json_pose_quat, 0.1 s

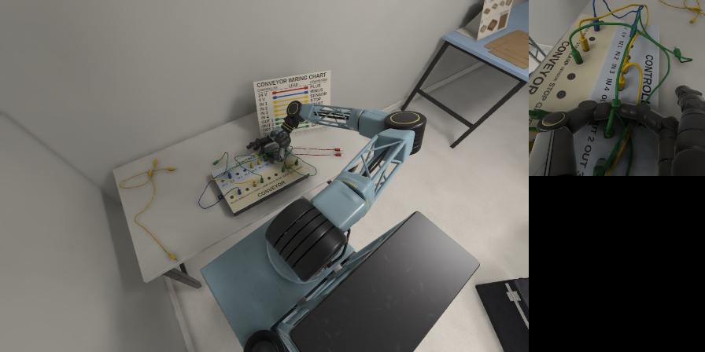R 532 -251 53, -6 73 -68, 100 8 0, 7, tips 0 -18 157, 30 103 172, 0 12 159, -30 103 172. Base. Head -37 58. Camera -5 161 967, 43 -32 -85, -60 -80 0
{"arm": {"position": [0.532, -0.251, 0.053], "rotation": [0.293, -0.622, -0.674, -0.270], "gripper": 0.007, "thumb": [0.000, -0.018, 0.157], "index": [0.030, 0.103, 0.172], "middle": [0.000, 0.012, 0.159], "ring": [-0.030, 0.103, 0.172]}, "base": [0.000, 0.000, 0.000], "head": [-0.646, 1.009]}

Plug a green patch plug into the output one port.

{"arm": {"position": [0.532, -0.249, 0.052], "rotation": [0.296, -0.622, -0.673, -0.270], "gripper": 0.020, "thumb": [0.000, -0.023, 0.158], "index": [0.030, 0.122, 0.159], "middle": [0.000, 0.021, 0.160], "ring": [-0.030, 0.121, 0.160]}}
